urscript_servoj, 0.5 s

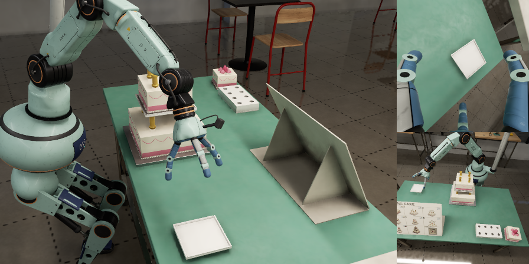R joints 36 31 85 -14 28 107, 501 -434 157, 26 -44 -86, -67 -72 17, 142, tips 0 -88 143, 76 44 144, -76 44 143. Torso joints 153. Base. Camera 510 -1309 779, -1 87 -50, 100 2 1
servoj([0.6265, 0.5362, 1.4872, -0.2374, 0.4827, 1.8713])
rq_move(0)
set_thumb([0.000, -0.088, 0.143])
set_index([0.076, 0.044, 0.144])
set_middle([-0.076, 0.044, 0.143])
set_torso([0.153])
set_base([0.000, 0.000, 0.0000])

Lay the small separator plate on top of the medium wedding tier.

servoj([0.6892, 0.8219, 1.1799, -0.3640, 0.4829, 1.9101])
